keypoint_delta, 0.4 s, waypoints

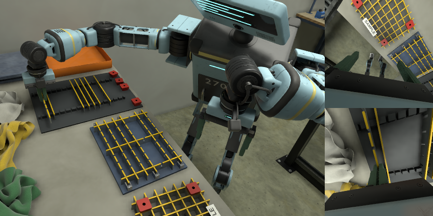R -435 665 864, -2 100 0, 86 2 50, 3. L 207 473 483, 0 100 0, -91 0 42, 110. Base. Camera 730, 6 61 79, 99 -10 0

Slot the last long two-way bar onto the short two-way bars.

R652481437503500503496500499 L500500500 B500500500
